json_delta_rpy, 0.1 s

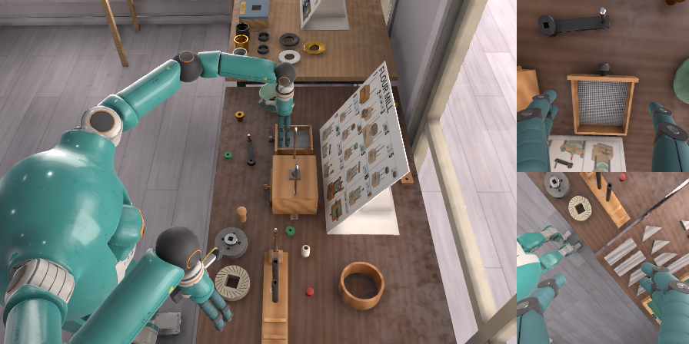R 387 -245 348, 1 1 -100, 81 -59 0, 107, tips 0 -63 145, 12 62 147, -12 62 146. L 566 505 79, 1 0 -100, 2 100 0, 126, tips 0 75 146, 12 -74 147, -12 -74 147. Base. Camera 545 -593 1221, -4 62 -79, 100 3 -3

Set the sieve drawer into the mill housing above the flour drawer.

{"left": {"position": {"x": -0.2, "y": -0.1, "z": -1.1}}}
